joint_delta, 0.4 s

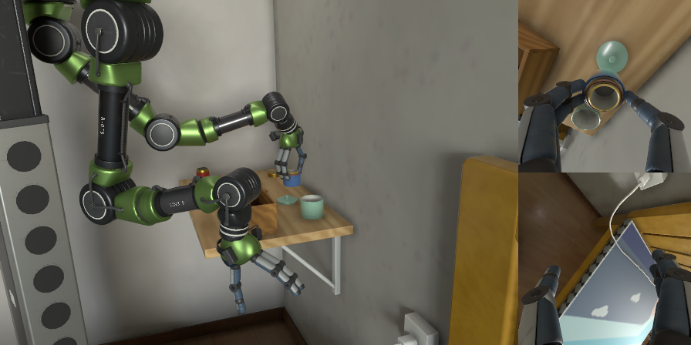R joints 66 -22 127 0 -115 0, 202 -484 21, 22 -46 -86, 36 -78 50, 126, tips 0 -75 146, 12 74 147, -12 74 147. L joints -33 38 67 -25 -73 -142, 658 -100 114, 0 1 -100, 100 9 0, 53, tips 0 35 145, 12 -35 147, -12 -34 147. Torso joints 576. Base. Camera -308 -1093 515, 61 74 -27, 76 -65 -5

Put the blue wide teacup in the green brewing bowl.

Ri500500500m500500500 L418587351470539567485t500491499i500507499m500507499 B500500500
